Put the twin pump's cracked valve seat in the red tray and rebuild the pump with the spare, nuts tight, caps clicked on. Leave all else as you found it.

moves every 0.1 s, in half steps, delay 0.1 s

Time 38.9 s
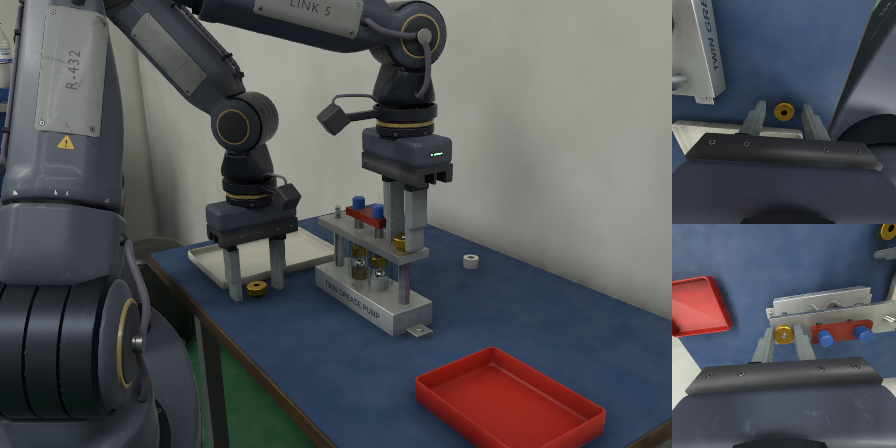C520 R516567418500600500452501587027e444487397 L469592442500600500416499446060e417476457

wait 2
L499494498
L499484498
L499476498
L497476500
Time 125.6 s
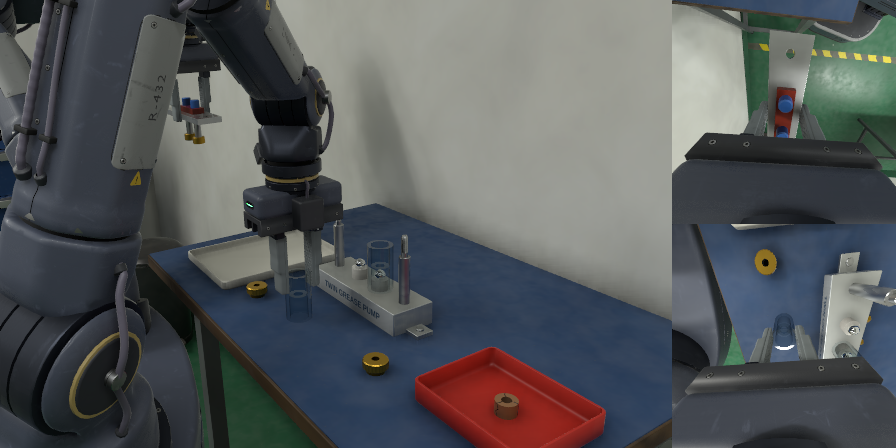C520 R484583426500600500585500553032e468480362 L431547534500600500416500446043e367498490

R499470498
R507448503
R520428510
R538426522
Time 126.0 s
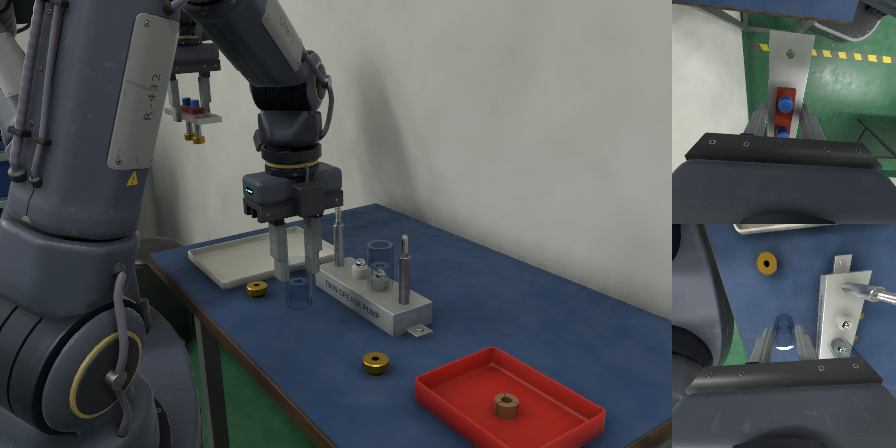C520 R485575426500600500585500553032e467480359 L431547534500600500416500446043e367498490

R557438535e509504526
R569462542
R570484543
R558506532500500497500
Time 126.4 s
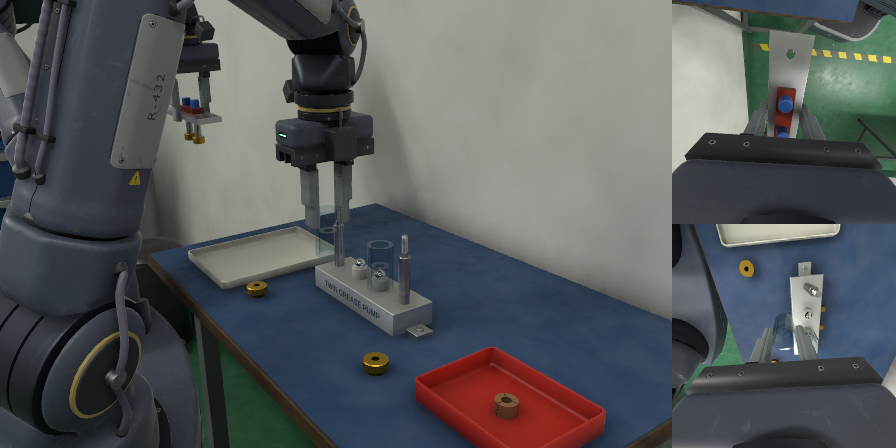C520 R498563435499600500585501553032e471482367 L431547534500600500416500446043e367498490

R529524516
R511530505
R502526499
R499520498
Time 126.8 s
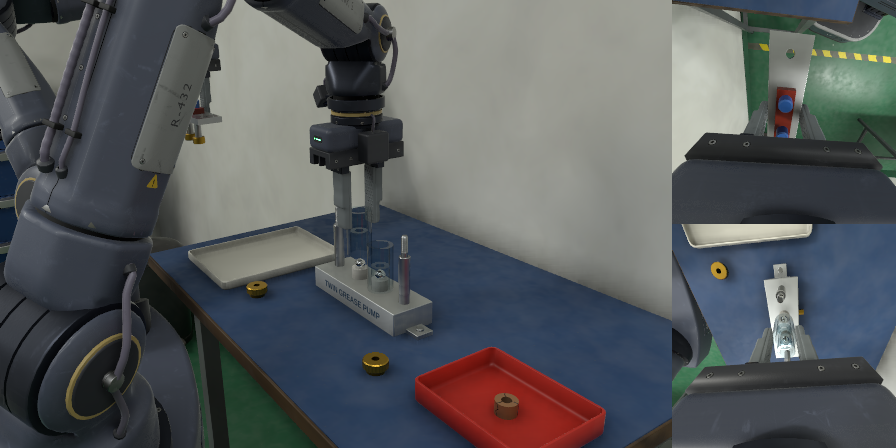C520 R504568438500600500585500553032e474484371 L431547534500600500416500446043e367498490

R499514498
R498506497
hold
hold
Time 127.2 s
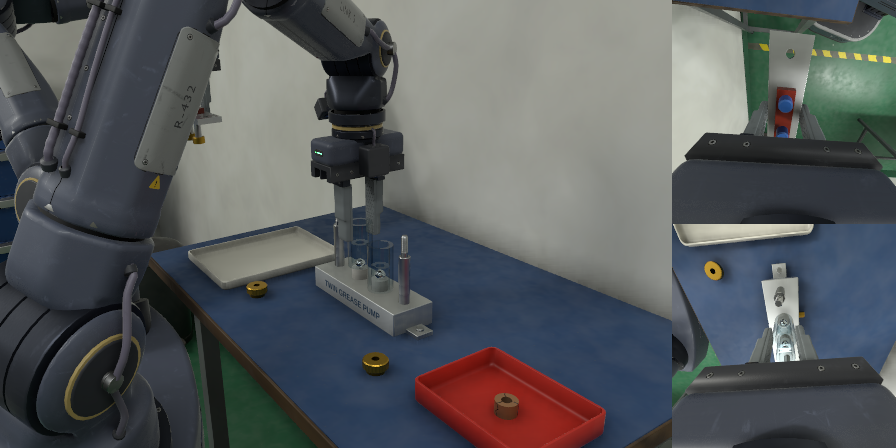C520 R504571438500600500585500553032e474484371 L431547534500600500416500446043e367498490

hold
R499500498
hold
R499502498
R499506498
R498508497
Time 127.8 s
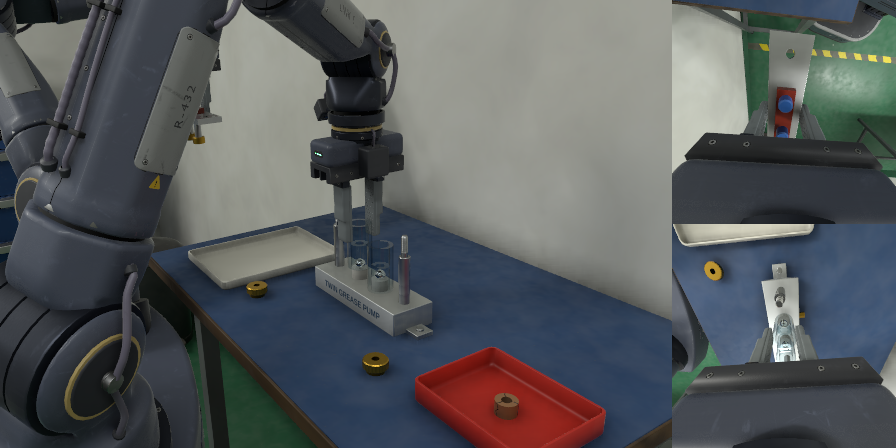C520 R504572439500600500585500553032e474484372 L431547534500600500416500446043e367498490

R498508497
R499508498
R500508497
R500508497
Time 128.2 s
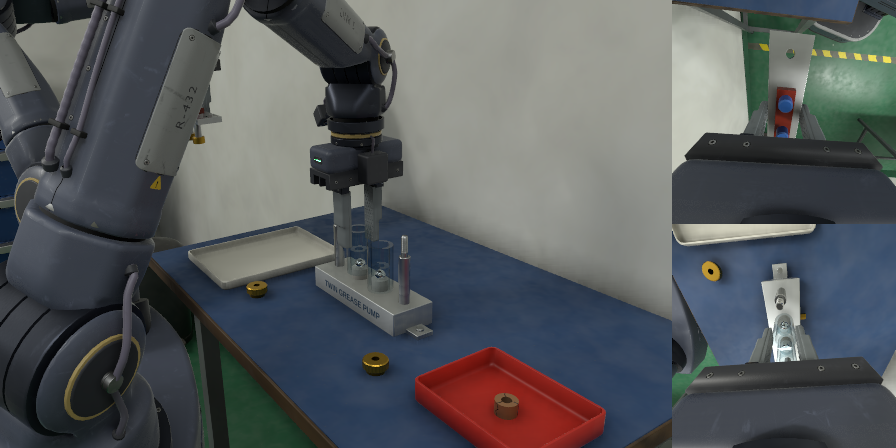C520 R504574439500600500585500553032e475484372 L431547534500600500416500446043e367498490

R499508498
R499506498
hold
hold
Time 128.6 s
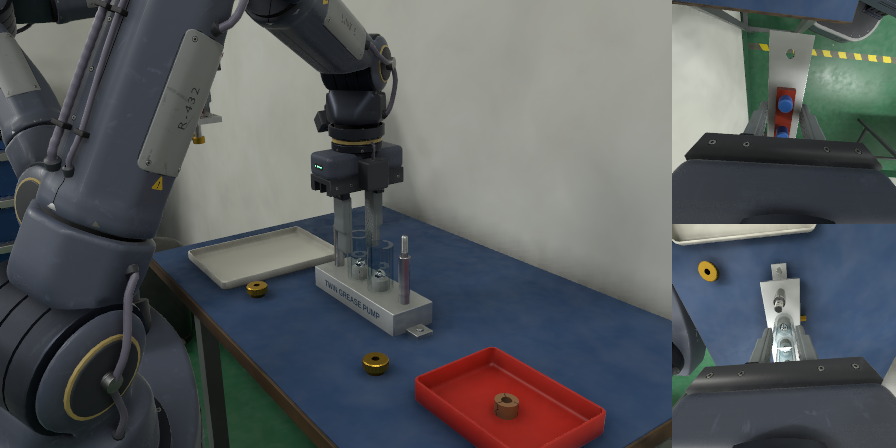C520 R504575439500600500585500553032e475485373 L431547534500600500416500446043e367498490

R498500497500500500512
hold
hold
hold
hold
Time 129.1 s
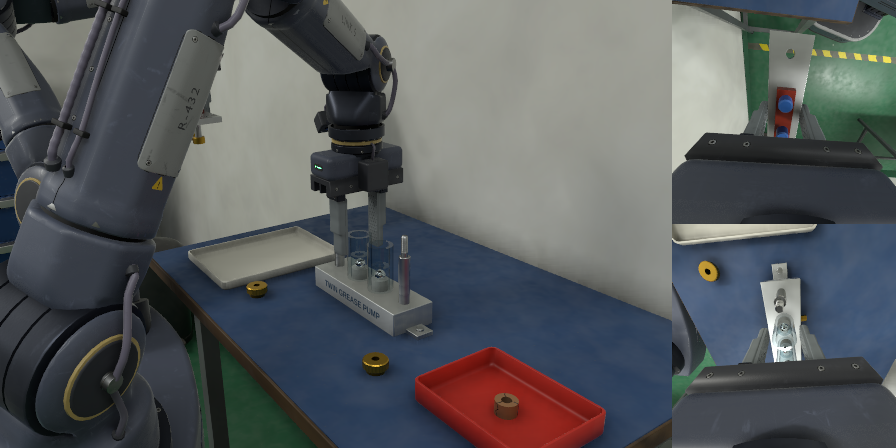C520 R504575438500600500585500553044e475485373 L431547534500600500416500446043e367498490

hold
R500490497 L508496487
R500472497 L521496468
R499458496 L538496443
R499452496500498500500 L551494427
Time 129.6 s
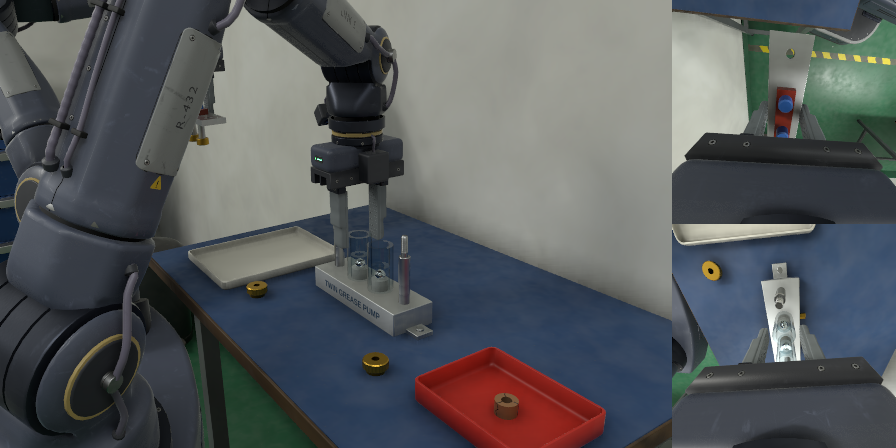C520 R504570438500600500585500553044e474484371 L436547528500600500416500447043e368496489

R500456476500492500500 L560494415
R500464441500484500500 L564496410e530482498
R502478410500476500500 L564496410e535482497
R503494397500468500500 L562494411e541476493
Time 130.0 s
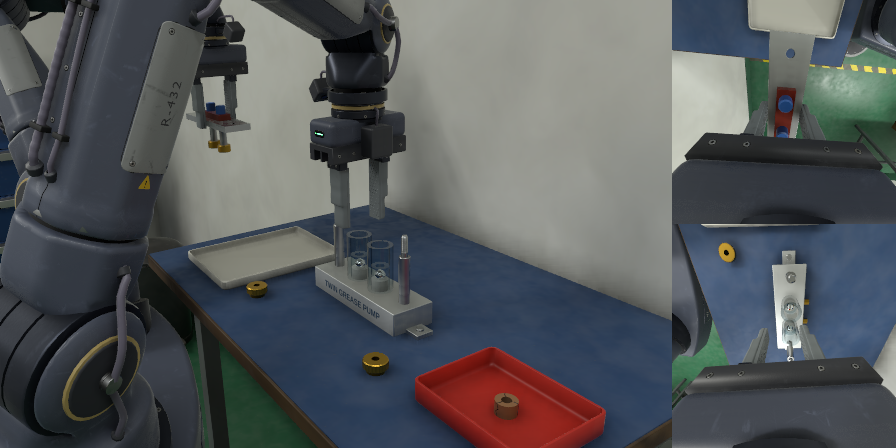C520 R504563428500600500578500562044e471481360 L450547510500600500416500446043e375492488

R504510392500462500500 L564496410e547472486
R505524393500460500500 L562496414
R503540397500460500500 L562496411
R502554407500462500500 L562496411
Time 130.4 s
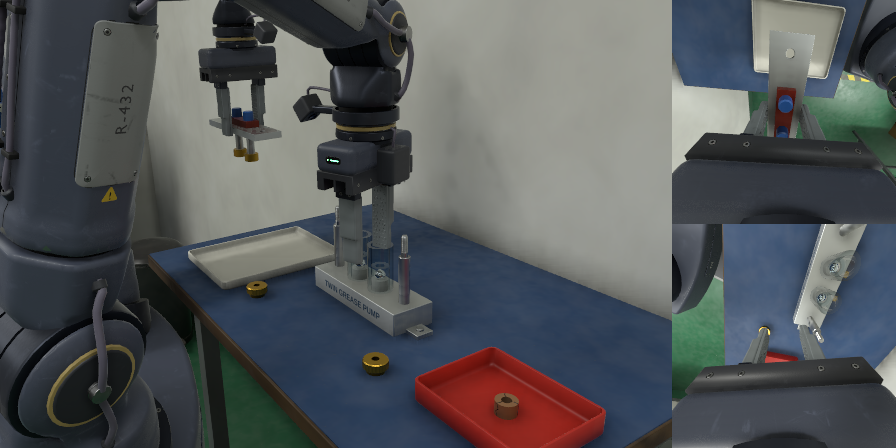C520 R505568405500600500557500582044e466480344 L464547491500600500416500446043e386486484

R502562427500468500500 L563498413
R501564453500474500500 L563498416
R499558474499482498500 L562498414
R498542487499490498500 L562498414
